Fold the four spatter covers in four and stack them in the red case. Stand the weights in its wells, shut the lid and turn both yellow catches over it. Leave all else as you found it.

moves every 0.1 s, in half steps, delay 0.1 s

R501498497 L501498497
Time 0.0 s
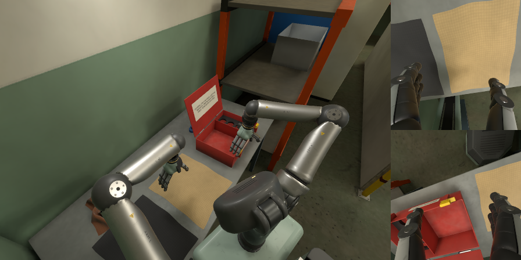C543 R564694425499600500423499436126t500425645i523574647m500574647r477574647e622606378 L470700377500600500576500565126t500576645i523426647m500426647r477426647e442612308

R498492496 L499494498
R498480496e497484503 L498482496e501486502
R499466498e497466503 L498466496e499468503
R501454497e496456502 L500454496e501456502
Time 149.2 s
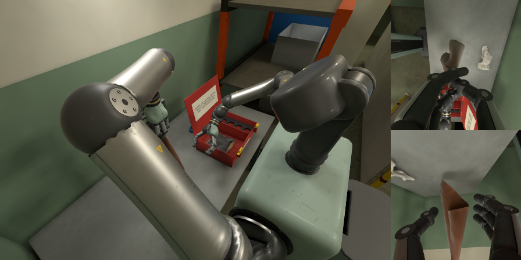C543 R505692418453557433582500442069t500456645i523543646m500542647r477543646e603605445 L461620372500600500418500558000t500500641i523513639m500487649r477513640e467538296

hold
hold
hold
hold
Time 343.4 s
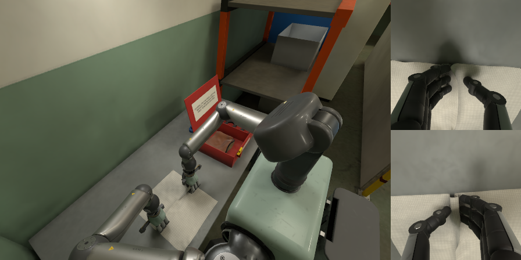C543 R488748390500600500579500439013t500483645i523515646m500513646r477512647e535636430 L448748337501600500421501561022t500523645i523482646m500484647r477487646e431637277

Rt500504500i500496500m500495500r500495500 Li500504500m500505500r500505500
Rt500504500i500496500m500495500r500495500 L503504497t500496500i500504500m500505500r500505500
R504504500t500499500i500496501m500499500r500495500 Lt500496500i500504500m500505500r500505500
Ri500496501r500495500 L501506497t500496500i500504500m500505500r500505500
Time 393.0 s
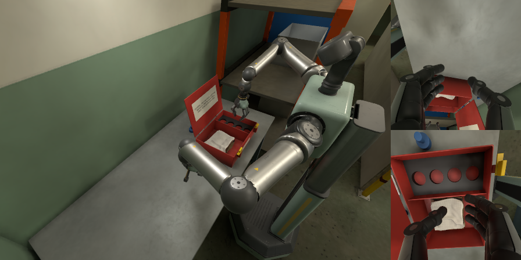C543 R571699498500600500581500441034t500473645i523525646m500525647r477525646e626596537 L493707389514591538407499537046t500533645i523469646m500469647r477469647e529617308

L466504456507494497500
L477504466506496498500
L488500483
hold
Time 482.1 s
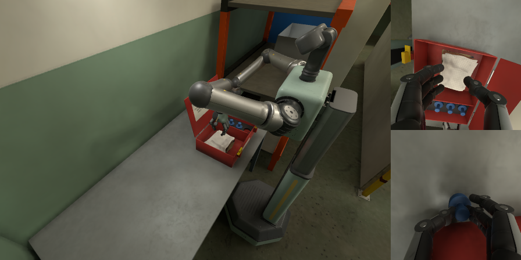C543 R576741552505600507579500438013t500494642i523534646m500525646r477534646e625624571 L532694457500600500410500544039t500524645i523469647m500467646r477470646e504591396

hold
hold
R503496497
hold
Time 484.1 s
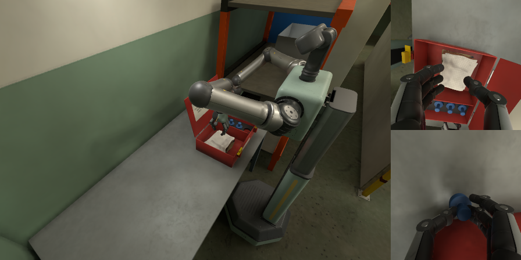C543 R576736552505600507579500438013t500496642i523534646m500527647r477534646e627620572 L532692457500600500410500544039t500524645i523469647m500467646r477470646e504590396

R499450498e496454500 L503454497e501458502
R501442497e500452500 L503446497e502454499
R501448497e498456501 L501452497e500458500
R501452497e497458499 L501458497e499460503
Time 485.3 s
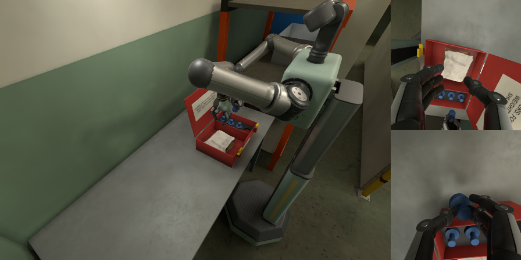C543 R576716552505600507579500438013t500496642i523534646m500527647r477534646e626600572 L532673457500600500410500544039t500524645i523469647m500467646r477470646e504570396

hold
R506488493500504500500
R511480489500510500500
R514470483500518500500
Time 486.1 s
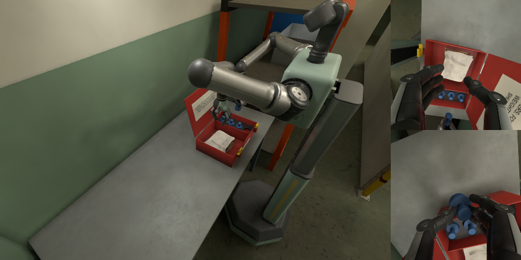C543 R581708546506600505562500422013t500496642i523534646m500527647r477534646e630598573 L532673457500600500410500544039t500524645i523469647m500467646r477470646e504570396

R513488469498530501500
R510494467498532501500
R510494467497532499500
R511494469496530500500
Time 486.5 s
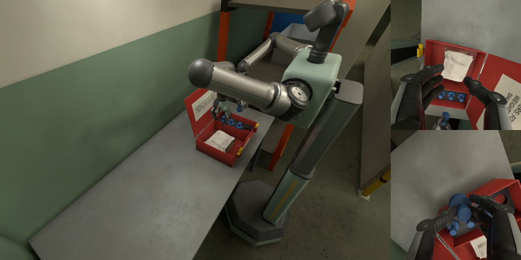C543 R583707539507600502542499409013t500496642i523534646m500527647r477534646e630599573 L532673457500600500410500544039t500524645i523469647m500467646r477470646e504570396

R510494467496530502500
R510492467498532501500e496500500
R511492469498530501500e493500499
R511494469496530502500e500504500
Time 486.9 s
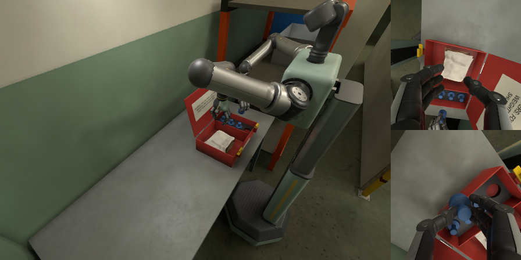C543 R585706532506600499519498402013t500496642i523534646m500527647r477534646e630600573 L532673457500600500410500544039t500524645i523469647m500467646r477470646e504570396

R511494469496530502500
R511494469496532502500
R510494467498532501500
R510494467498530501500
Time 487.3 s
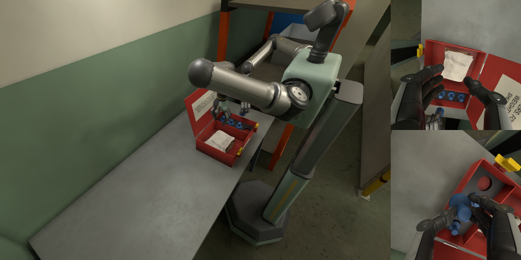C543 R587706526505600496495496400013t500496642i523534646m500527647r477534646e631601573 L532673457500600500410500544039t500524645i523469647m500467646r477470646e504570396

R511494469496530502500
R510496472498532501500
R510498472498530501500
R511500474498530501500
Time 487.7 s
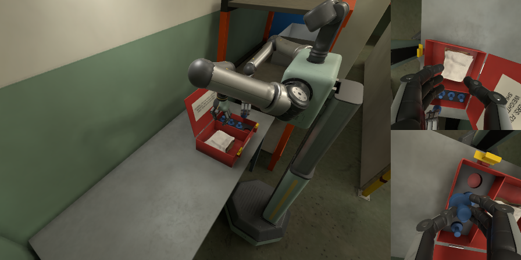C543 R588706520503600493473494404013t500496642i523534646m500527647r477534646e631604573 L532673457500600500410500544039t500524645i523469647m500467646r477470646e504570396

R511500474500530500500
R511500474500530500500
R511500474500532500500e490506496
R511500474500532500500e487504495
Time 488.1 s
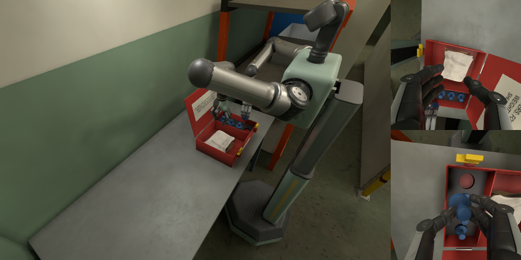C543 R590707514501600493451495413013t500496642i523534646m500527647r477534646e630606572 L532673457500600500410500544039t500524645i523469647m500467646r477470646e504570396

R511500474498530501500
R511500474498530501500
R511500476500532500500
R511500474500532500500
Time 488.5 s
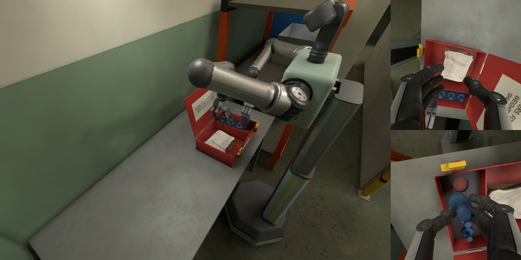C543 R592708509500600493431495427013t500496642i523534646m500527647r477534646e627608571 L532673457500600500410500544039t500524645i523469647m500467646r477470646e504570396

R511502474500530500500
R511502474500530500500
R510502476498530501500
R509514481498524501500
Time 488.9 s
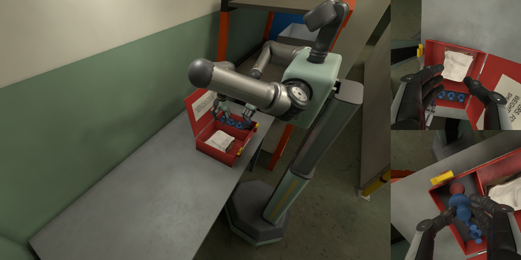C543 R594709504498600493416494445013t500496642i523534646m500527647r477534646e625611570 L532673457500600500410500544039t500524645i523469647m500467646r477470646e504570396

R509528485500514500500
R507538491500508500500e493526490
R504542494e499524494
R503538497
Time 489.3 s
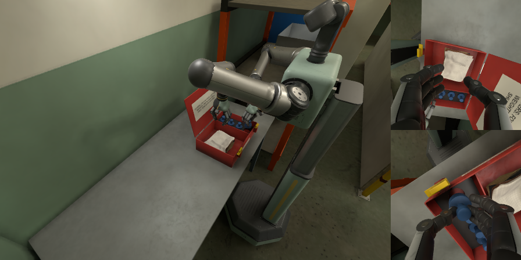C543 R595718502498600493412495452013t500496642i523534646m500527647r477534646e623617569 L532673457500600500410500544039t500524645i523469647m500467646r477470646e504570396

R505528496
R503514497
hold
hold
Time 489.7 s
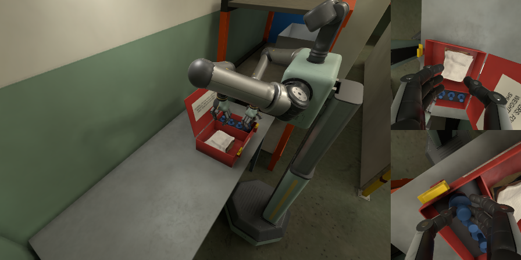C543 R595723502498600493413495452013t500496642i523534646m500527647r477534646e624620568 L532673457500600500410500544039t500524645i523469647m500467646r477470646e504570396

hold
hold
hold
R504498498
R504502498
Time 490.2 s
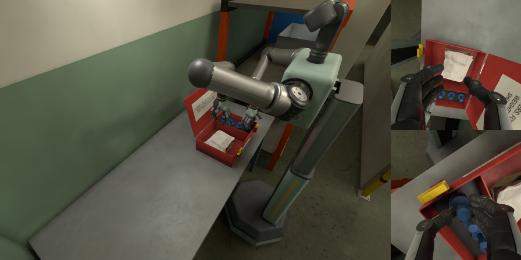C543 R595723502498600493413495452013t500496642i523534646m500527647r477534646e624620568 L532673457500600500410500544039t500524645i523469647m500467646r477470646e504570396

R504504498
R504502498
R502502499
R501502497
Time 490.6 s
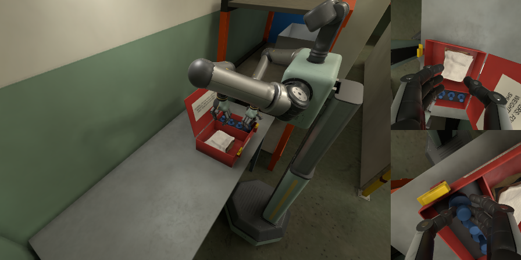C543 R596724502498600493413495452013t500496642i523534646m500527647r477534646e625622568 L532673457500600500410500544039t500524645i523469647m500467646r477470646e504570396

R501502497
R502504499
R502504499
R502502499
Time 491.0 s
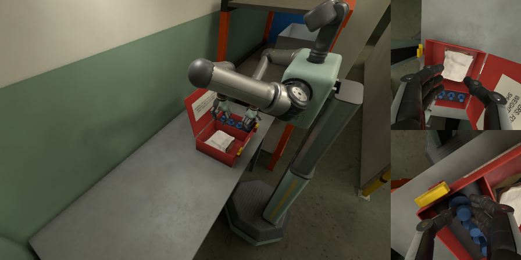C543 R596726502498600493413495452013t500496642i523534646m500527647r477534646e625623568 L532673457500600500410500544039t500524645i523469647m500467646r477470646e504570396

R501502497
R501502497
R502502499
R502502499
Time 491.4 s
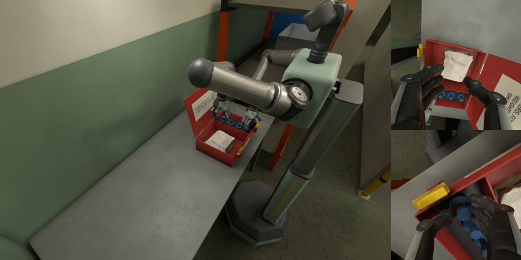C543 R596727502498600493413495452013t500496642i523534646m500527647r477534646e625623568 L532673457500600500410500544039t500524645i523469647m500467646r477470646e504570396

R502504499
R501504497
R501502497
R502502499
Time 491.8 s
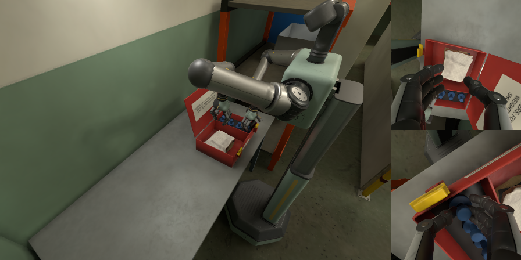C543 R596729502498600493413495452013t500496642i523534646m500527647r477534646e625624567 L532673457500600500410500544039t500524645i523469647m500467646r477470646e504570396

R502502499
R501502497
hold
R502496499
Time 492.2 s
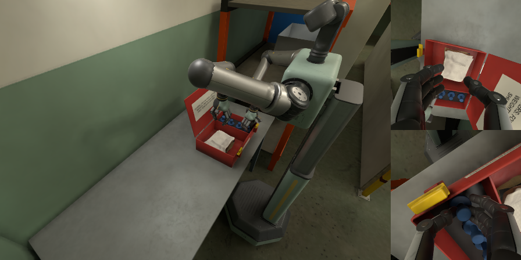C543 R596729502498600493413495452013t500496642i523534646m500527647r477534646e625625567 L532673457500600500410500544039t500524645i523469647m500467646r477470646e504570396

hold
R501496497
hold
hold
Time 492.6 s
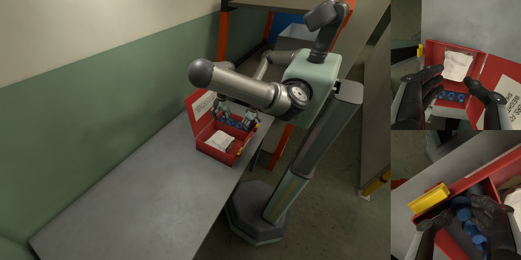C543 R596729502498600493413495452013t500496642i523534646m500527647r477534646e625625567 L532673457500600500410500544039t500524645i523469647m500467646r477470646e504570396

hold
Rt500497501m500501500
Rt500491501m500507500
Rt500492500
Rt500494498m500507500
R502502499t500494498m500502500
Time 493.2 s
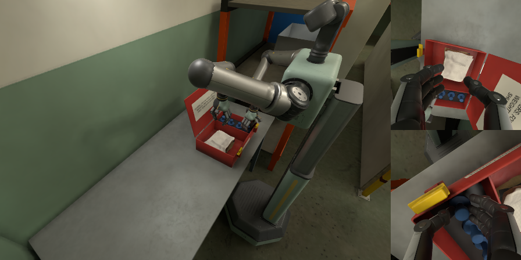C543 R596729501498600493413494452025t500489643i523534646m500532647r477534646e625625567 L532673457500600500410500544039t500524645i523469647m500467646r477470646e504570396

R502502499t500493499m500499500
Rt500491502
Rt500494503m500499500
Rt500497503
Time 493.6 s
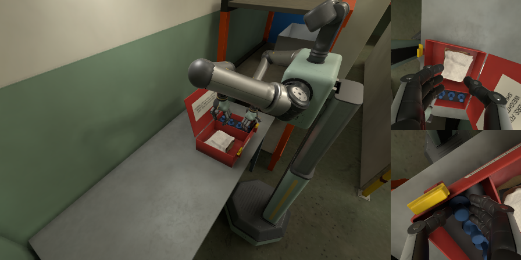C543 R596729502498600493413494452033t500482642i523534646m500532647r477534646e625625567 L532673457500600500410500544039t500524645i523469647m500467646r477470646e504570396

hold
hold
hold
R502488499
R502476499
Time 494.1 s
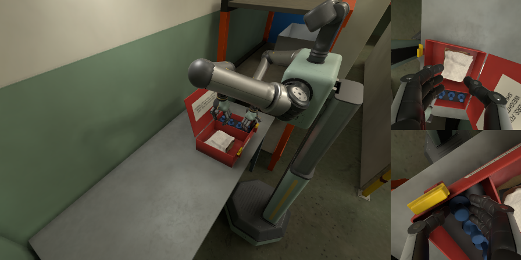C543 R596729502498600493413494452035t500480645i523534646m500532647r477534646e625624567 L532673457500600500410500544039t500524645i523469647m500467646r477470646e504570396

R502464499
R500454500
R497450499
R493448499
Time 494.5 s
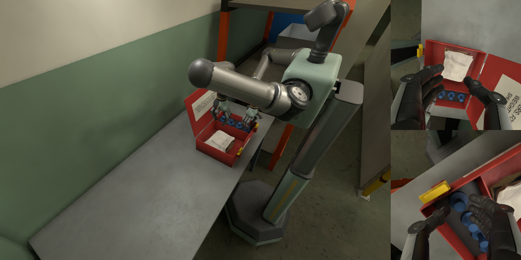C543 R595719502497600493413494452035t500480645i523534646m500532647r477534646e625619569 L532673457500600500410500544039t500524645i523469647m500467646r477470646e504570396

R488446498
R485448500502498499500
R482452503502490499500
R480458504503480501500e483460501
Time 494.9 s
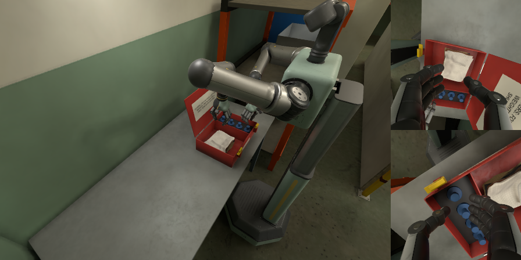C543 R592708502498600493414495449035t500480645i523534646m500532647r477534646e622612569 L532673457500600500410500544039t500524645i523469647m500467646r477470646e504570396

R481462506503472501500e480460493
R481466506504468498500e477454497
R481468506504468498500e476450495
R481468506504468500500e480454493
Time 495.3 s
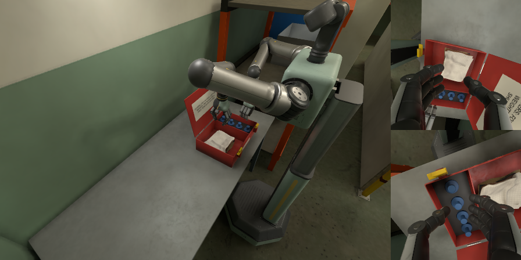C543 R588701503499600495426495433035t500480645i523534646m500532647r477534646e618605568 L532673457500600500410500544039t500524645i523469647m500467646r477470646e504570396

R482466508504468500500e487462495 Le500496504
R482466508503468501500e494468496
R483468505502468499500e491468493
R481466506504468498500e485456489
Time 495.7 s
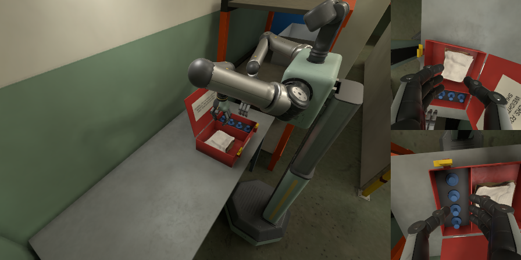C543 R583693505500600497447497415035t500480645i523534646m500532647r477534646e615594567 L532673456500600500410500544039t500524645i523469647m500467646r477470646e504570396

R481466506504468500500e486448488
R481468506503468501500e493456490
R481468506502470499500
R483472507502474499500
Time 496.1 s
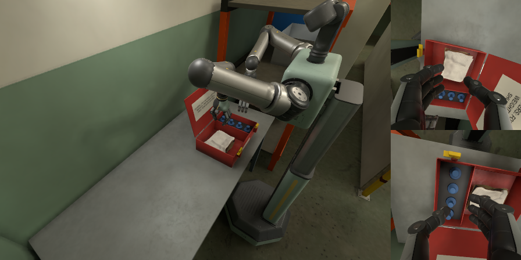C543 R578686507500600499469499405035t500480645i523534646m500532647r477534646e613584564 L532673456500600500410500544039t500524645i523469647m500467646r477470646e504570396

R489478505503478501500
R493484503503484501500
R496490502
R500496500500498500500
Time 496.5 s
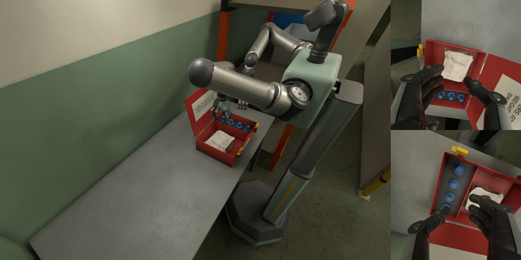C543 R576683508500600500480500402035t500480645i523534646m500532647r477534646e612582564 L532673457500600500410500544039t500524645i523469647m500467646r477470646e504570396

hold
hold
B496500500
B485500500
B470500501
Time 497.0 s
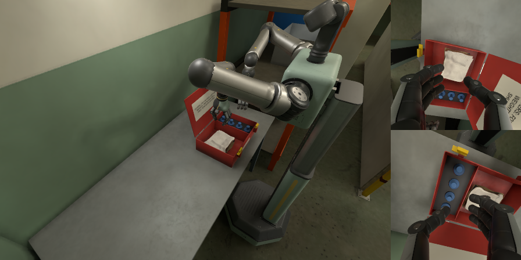C543 R576683508500600500481500402035t500480645i523534646m500532647r477534646e615582562 L532673456500600500410500544039t500524645i523469647m500467646r477470646e506570394

B456501501
B448501501
B444501501
B447501501
